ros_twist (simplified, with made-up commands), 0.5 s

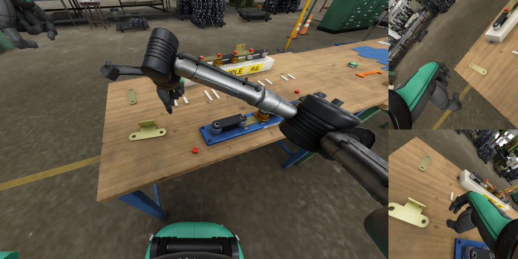R 500 83 103, 0 -1 -100, 99 12 0, 22, tips 15 28 124, 23 66 125, 6 65 125, -10 41 66, -22 39 59. L 544 386 269, 1 0 -100, -100 0 -1, 29, tips 17 -16 107, 17 -77 108, 6 -44 74, -10 -40 66, -21 -40 60. Base. Head 0 40. Camera 163 1 389, 64 0 -77, 0 -100 0

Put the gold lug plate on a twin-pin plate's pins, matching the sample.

right_twist: {linear: {x: -0.014, y: 0.174, z: -0.053}, angular: {x: 0.00, y: 0.00, z: 0.04}}
right_gripper: {position: 0.023}
right_thumb: {thumb_x: 0.000, thumb_y: 0.000, thumb_z: 0.000}
right_index: {index_x: 0.000, index_y: 0.000, index_z: 0.000}
right_middle: {middle_x: 0.000, middle_y: 0.000, middle_z: 0.000}
right_ring: {ring_x: 0.000, ring_y: 0.000, ring_z: 0.000}
right_little: {little_x: 0.000, little_y: 0.000, little_z: 0.000}
left_twist: {linear: {x: 0.005, y: 0.034, z: -0.018}, angular: {x: 0.00, y: 0.01, z: -0.02}}
left_gripper: {position: 0.029}
left_thumb: {thumb_x: 0.000, thumb_y: 0.000, thumb_z: 0.000}
left_index: {index_x: 0.000, index_y: 0.000, index_z: 0.000}
left_middle: {middle_x: 0.000, middle_y: 0.000, middle_z: 0.000}
left_ring: {ring_x: 0.000, ring_y: 0.000, ring_z: 0.000}
left_little: {little_x: 0.000, little_y: 0.000, little_z: 0.000}
cmd_vel: {linear: {x: 0.000, y: 0.000}, angular: {z: 0.000}}
head: {pan: 0.00, tilt: 0.00}
